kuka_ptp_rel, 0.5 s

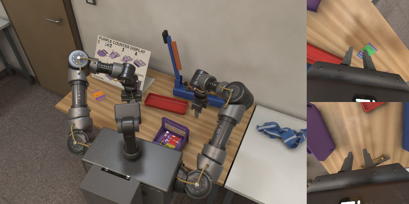R joints 122 12 -123 91 -64 31 86, 560 -138 131, 0 0 -100, 99 -16 0, 31. L joints 126 29 -122 116 -65 23 13, 478 225 121, -1 0 -100, -35 94 0, 30. Torso joints 608. Base. Camera -423 -307 1244, 63 28 -72, 38 -92 -3

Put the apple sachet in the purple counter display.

R: PTP_REL {A1 -0.06, A2 -0.01, A3 -0.02, A4 -0.02, A5 0.02, A6 -0.04, A7 -0.01}
L: PTP_REL {A1 -3.60, A2 6.17, A3 -4.54, A4 -5.99, A5 -0.40, A6 -3.40, A7 -32.78}
